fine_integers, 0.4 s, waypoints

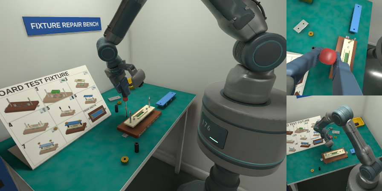R 433 -305 155, -34 -26 -90, -60 80 0, 32. Base. Camera 589 408 483, -29 -85 -43, -95 32 0
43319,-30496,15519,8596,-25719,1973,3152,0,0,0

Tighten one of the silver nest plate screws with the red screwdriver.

43170,-30589,14983,9466,-28393,809,2923,-11,-6,-4
